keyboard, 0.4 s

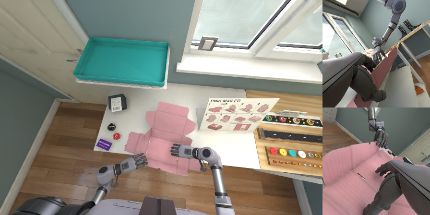R 133 842 -19, -12 99 3, -99 -12 11, 96, tips 15 -9 123, 26 105 124, 5 106 125, -16 106 122, -40 102 103. L -129 825 -76, 58 79 20, -75 62 -25, 59, tips 15 -10 124, 24 -84 125, 5 -84 125, -14 -85 122, -36 -85 109. Base. Head 7 69. Camera 1644, 0 93 36, 100 0 0

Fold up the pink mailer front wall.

R> thumb 1 0 0 L> d5 r1 s25 q4
